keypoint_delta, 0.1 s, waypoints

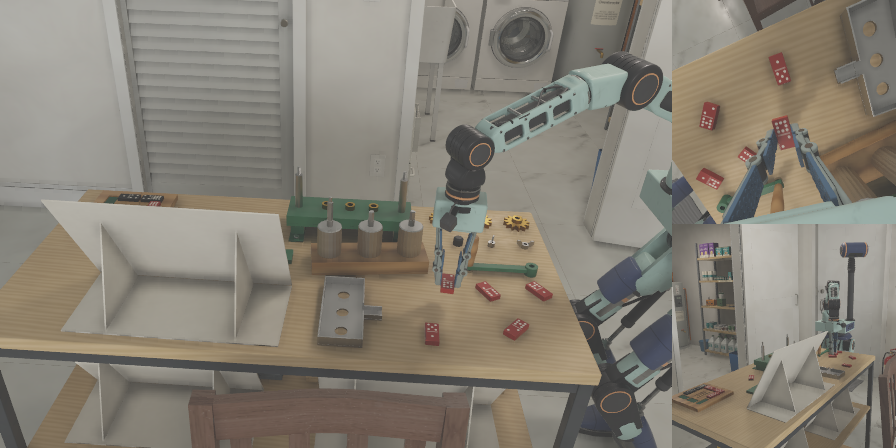R 248 717 1009, -1 100 0, -98 -1 18, 26. Base. Camera 794, 1 51 86, 100 -3 0

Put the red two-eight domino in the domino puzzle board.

R541452489475500513527501486 B500501500
